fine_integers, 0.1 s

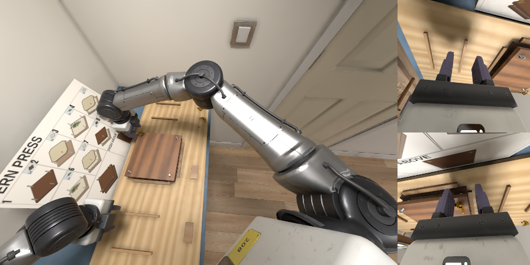R 625 -8 81, -1 0 -100, 71 -71 -1, 44. L 363 194 113, 0 0 -100, 71 -71 0, 40. Base. Camera 209 -41 604, 36 -31 -88, -65 -76 0
62519,-756,8132,-28996,-11987,102,4439,36276,19382,11334,-29006,-12034,23,4000,0,0,0

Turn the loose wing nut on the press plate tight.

63844,-2275,8132,-29035,-11986,25,4391,36284,19260,11325,-29020,-12037,30,4000,5,-11,-1
